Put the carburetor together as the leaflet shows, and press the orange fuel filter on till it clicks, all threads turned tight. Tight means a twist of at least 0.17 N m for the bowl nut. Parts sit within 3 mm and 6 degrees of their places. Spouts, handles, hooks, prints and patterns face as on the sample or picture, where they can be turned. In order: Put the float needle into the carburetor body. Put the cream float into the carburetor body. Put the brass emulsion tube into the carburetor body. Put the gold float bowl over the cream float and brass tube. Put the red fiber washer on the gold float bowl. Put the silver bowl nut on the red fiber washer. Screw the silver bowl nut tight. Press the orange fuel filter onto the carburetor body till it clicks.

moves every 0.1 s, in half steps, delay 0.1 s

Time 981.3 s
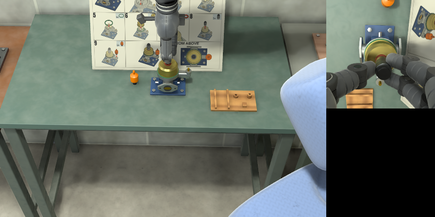C548 R499724507500600505507495600011t500483676i515517678m485516677e590587458

R498498497498562501500
R496498498500588500500
R496498498498604501500
R497498500498612501500
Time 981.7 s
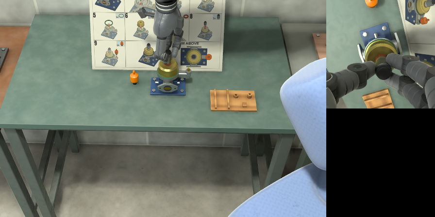C548 R499724507501600503547496588011t500483676i515517678m485516677e592591462

R497498500498614501500
R498498501498612501500e508544539
R498498501498608501500
R500498500500608500500
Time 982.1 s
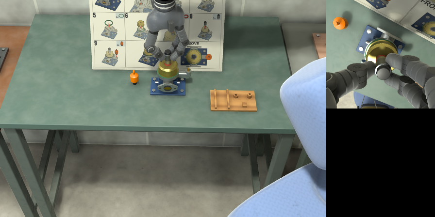C548 R498724507502600500596498527011t500483676i515517678m485516677e596600471

R500498500501608502500i500487495m500494498
R502498499501608502500
R502496499501606502500e517538530
R502498499501604502500
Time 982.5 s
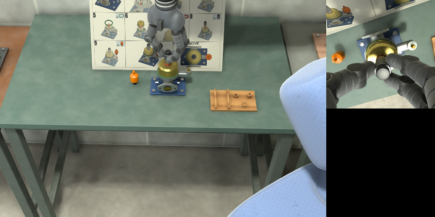C548 R498724508500600499588499452011t500482676i515516678m485515677e600608478

R503498498500602500500
R503498498500602500500e507536524
R503498498502604499500
R505496497502604499500
